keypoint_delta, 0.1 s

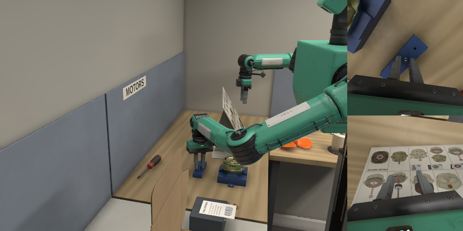R 381 492 1700, 0 100 -1, 1 -1 -100, 50. L 119 692 1318, 0 100 -3, -97 0 -25, 18. Base. Camera 1563, 0 32 95, 100 0 0

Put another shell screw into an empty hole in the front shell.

R500500500 L500500500510500502489500497 B500500500
